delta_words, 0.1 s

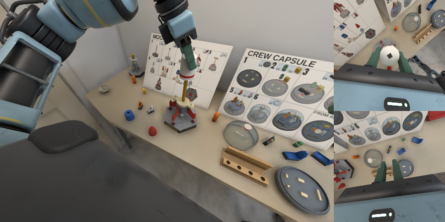R 415 196 171, 12 97 23, 87 0 -49, 18. L 67 154 334, 41 91 7, 16 0 -99, 47. Base. Camera 443, 0 75 66, 100 0 0

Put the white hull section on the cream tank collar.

L down 5 away 1 close 5 B500500500
